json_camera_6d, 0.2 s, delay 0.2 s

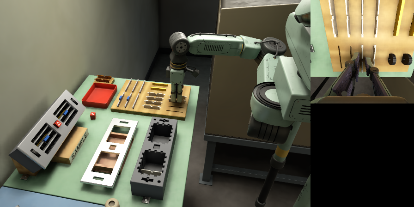R 93 -30 1150, 1 80 60, 21 -59 78, 14. Base. Camera 706, -2 -80 -61
{"arm": {"position": [0.093, -0.030, 1.150], "rotation": [-0.978, -0.117, 0.173, 0.209, -0.594, 0.777], "gripper": 0.014}, "base": [0.000, 0.000, 0.000]}

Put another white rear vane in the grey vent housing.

{"arm": {"position": [0.093, -0.025, 1.154], "rotation": [-0.978, -0.117, 0.174, 0.209, -0.595, 0.776], "gripper": 0.014}, "base": [0.000, 0.000, 0.000]}
